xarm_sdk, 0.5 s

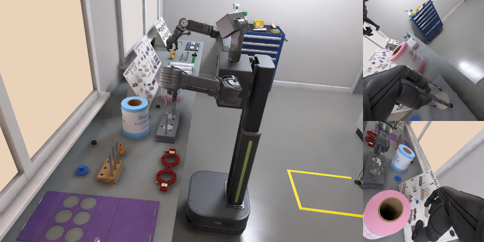R 444 -420 1135, 0 0 -100, 70 71 0, 20, tips 14 16 91, 14 61 91, 5 36 62, -9 33 56, -18 33 50. L 367 -29 973, 0 0 -100, -1 100 0, 4, tips 12 -29 104, 20 -44 105, 6 -47 105, -9 -36 47, -18 -35 43. Base. Camera 191 1368 1735, 7 -83 -55, -99 -12 5
right.set_servo_cartesian([443.8, -420.1, 1135.4, -180.0, 0.2, 135.3])
right.set_gripper_position(210)
right.move_thumb(13.8, 16.4, 90.5)
right.move_index(13.9, 61.4, 91.3)
right.move_middle(5.4, 36.5, 62.3)
right.move_ring(-8.6, 33.4, 55.6)
right.move_little(-18.2, 32.9, 49.8)
left.set_servo_cartesian([367.3, -28.7, 972.6, -179.9, -0.1, -179.5])
left.set_gripper_position(44)
left.move_thumb(12.1, -28.9, 104.4)
left.move_index(20.3, -44.2, 104.6)
left.move_middle(5.9, -47.2, 104.9)
left.move_ring(-8.6, -36.0, 47.0)
left.move_little(-18.4, -34.6, 43.1)
base.move(0.0, 0.0, 0.0)

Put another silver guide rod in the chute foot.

right.set_servo_cartesian([443.5, -420.1, 1135.5, -180.0, 0.3, 135.4])
right.set_gripper_position(216)
right.move_thumb(13.4, 15.7, 90.4)
right.move_index(13.5, 61.5, 91.0)
right.move_middle(5.4, 36.5, 61.8)
right.move_ring(-8.7, 34.0, 54.8)
right.move_little(-18.0, 32.9, 49.8)
left.set_servo_cartesian([367.1, -29.2, 959.3, -179.9, -0.1, -179.5])
left.set_gripper_position(0)
left.move_thumb(11.6, -38.3, 101.4)
left.move_index(19.7, -42.3, 103.9)
left.move_middle(5.0, -39.2, 101.0)
left.move_ring(-8.7, -36.2, 47.0)
left.move_little(-17.9, -34.8, 43.9)
